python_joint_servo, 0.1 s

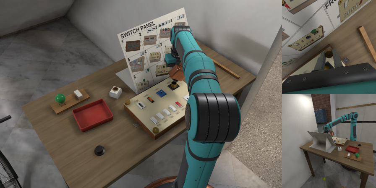R joints 51 -2 109 0 73 166, 413 -443 896, 0 0 -100, -61 -79 0, 24. Base. Camera -13 387 1710, 42 -55 -72, -78 -62 2
arm.servo_j([0.898, -0.034, 1.896, -0.002, 1.278, 2.904])
arm.gripper.move(0.024)
base.move(0.000, 0.000, 0.000)

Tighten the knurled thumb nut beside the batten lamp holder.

arm.servo_j([0.898, -0.032, 1.893, -0.002, 1.279, 2.503])
arm.gripper.move(0.034)
